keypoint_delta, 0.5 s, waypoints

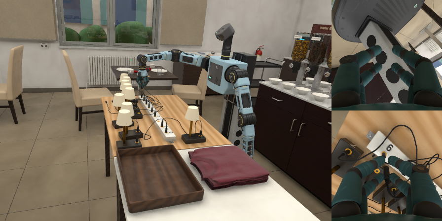R -156 526 1932, 6 100 4, 86 -3 -51, 3, tips 19 -10 131, 19 10 131, -19 12 132, -19 -12 132. L 583 992 1542, -12 63 76, -78 -53 32, 17, tips 19 17 131, 19 -17 131, -19 -16 131, -19 17 131. Base. Camera 1465, 2 36 93, 100 -7 0

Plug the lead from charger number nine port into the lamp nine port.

R490531504449492440449490426t500501500i500500500m500483492r500517493 L500500500496498502503502499t500500499i500499499m500500500r500500500 B500500500
